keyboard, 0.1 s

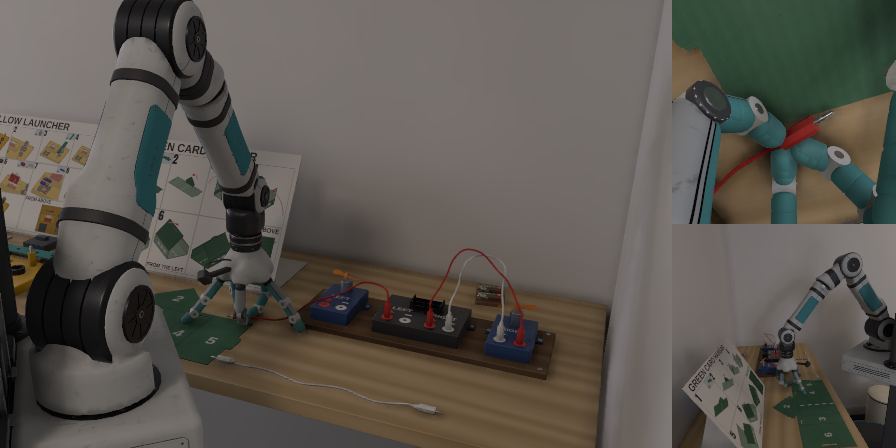R -156 617 1208, -1 100 0, 9 0 100, 7, tips 0 -12 131, 107 -35 134, 8 10 132, -6 8 132, -108 -35 133. Base. Camera 617, 1 33 94, 100 -3 0

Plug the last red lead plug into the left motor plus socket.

> x7 thumb 0 0 -1 index -1 0 0 little 1 1 1
